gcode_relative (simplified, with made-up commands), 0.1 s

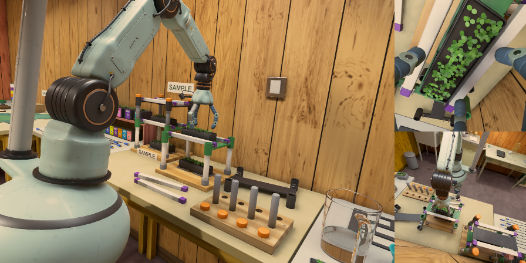R 519 65 230, 0 0 -100, 100 0 0, 92, tips 0 -54 146, 47 27 147, -47 27 147. Base. Camera -312 -557 401, 78 60 -19, 62 -78 8

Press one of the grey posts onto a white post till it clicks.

G91 G1 X-2.7 Y-2.3 Z9.2 A0.0 B0.0 C0.0 S71.8
M100 (thumb) 0.0 6.0 0.0
M100 (index) -5.0 -3.0 0.0
M100 (middle) 5.0 -3.0 0.0
